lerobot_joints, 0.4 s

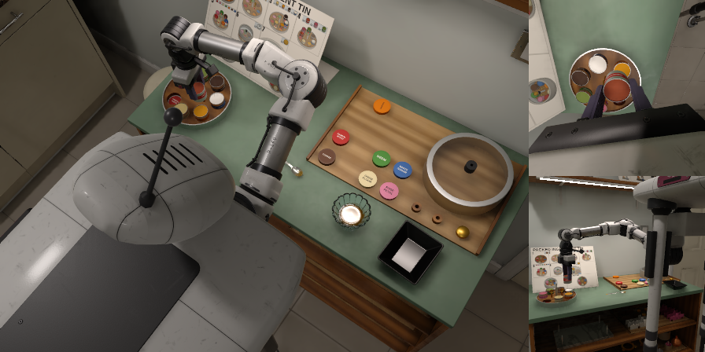R joints -2 108 -96 97 -72 83 -9, 571 404 144, 0 -1 -100, -96 -27 1, 43. Torso joints 638. Base. Camera 45 -337 1312, 31 32 -89, 58 -81 -9
{"j1.pos": -1.9, "j2.pos": 108.0, "j3.pos": -95.9, "j4.pos": 97.4, "j5.pos": -72.5, "j6.pos": 82.7, "j7.pos": -8.6, "grip.pos": 39, "t1.pos": 637.6, "forward.pos": 0.0, "left.pos": 0.0, "turn_left.pos": 0.0}

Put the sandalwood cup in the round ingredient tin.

{"j1.pos": -17.4, "j2.pos": 103.3, "j3.pos": -100.3, "j4.pos": 81.0, "j5.pos": -75.1, "j6.pos": 82.5, "j7.pos": -9.5, "grip.pos": 28, "t1.pos": 637.6, "forward.pos": -0.2, "left.pos": 0.0, "turn_left.pos": 0.0}
